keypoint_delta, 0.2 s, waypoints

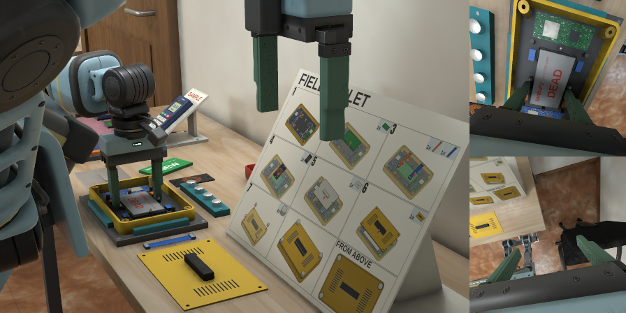R 52 182 696, 0 100 -1, 42 -1 -91, 110. L -196 495 1321, 0 100 0, -90 0 -43, 68. Base. Camera 1283, -1 31 95, 100 3 0

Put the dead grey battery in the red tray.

L500500500518500509482500491
